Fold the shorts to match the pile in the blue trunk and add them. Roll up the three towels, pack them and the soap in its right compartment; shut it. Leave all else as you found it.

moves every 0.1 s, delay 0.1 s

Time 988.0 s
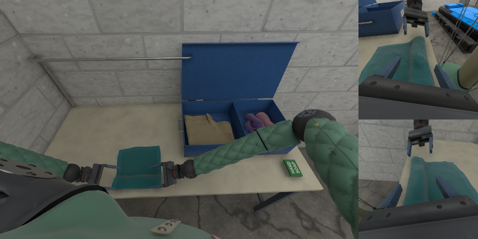C550 R463700321408539496486476596088e613600324 L422700319592539503493524403088e320564300 E520549

R500502497497501500500 L503502497497498500500e504507508
R500501498498500500500 L504502499498499500500e504505510
R500501499498501500500 L502503499497499500500e505505512
R500503498 L500504500497499500500e505504512
R500503498498501500500 L500503500497499500500e505503512
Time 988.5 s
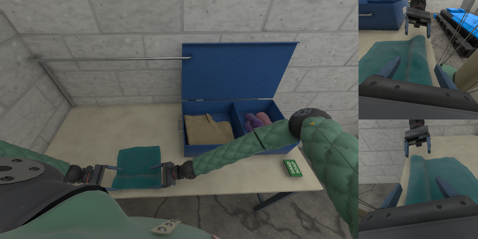C550 R463702320408539496489482598088e611600326 L423701318592539503496519402088e321566303 E520549

R499502499498501500500 L501503499497498500500e506504513
R500501499498501500500 L501503499497498500500e506504513
R500502498498501500500 L502503498498499500500e506505512
R500502498498501500500 L502503498498499500500e506504512
R499502498498501500500 L501502498498499500500e506503512
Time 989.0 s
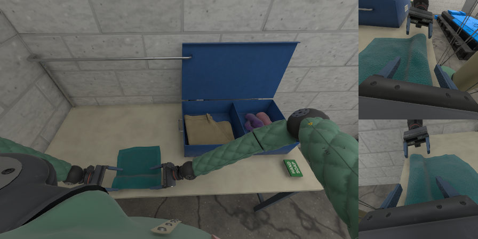C550 R462704320408539496490486599088e610601326 L424703318592539504498514401088e323567307 E520549

R499502498498501500500 L500502499497499500500e506503512
Le505502510
hold
hold
hold
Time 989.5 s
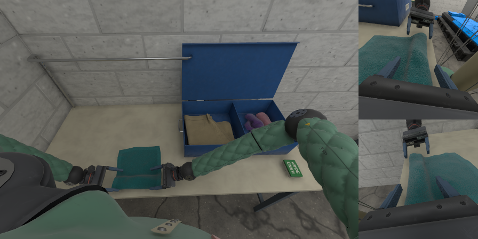C550 R462705320408539496491488599088e608601326 L424705318592539504499511401088e324567310 E520549

R500499498 L501500499
R500504497499500500500 L501504498499500501500
R500510497497501500500 L502510497498499500500
R499513497497502500500 L502513497497499500500
R500513497497502499500 L502513497497499500500e508513512
R500513496497501500500 L502512496497499500500e507514509
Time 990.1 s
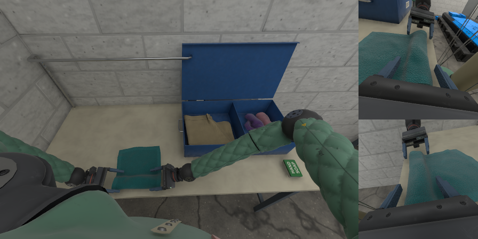C550 R462709320408539496493491599088e606603326 L424709318592539503500508400088e327570314 E520549

R500511495497501500500 L501511495498498500500e506513507
R499507496 L501507497499499500500
hold
hold
R500499499500500500494 L501499499500500500494
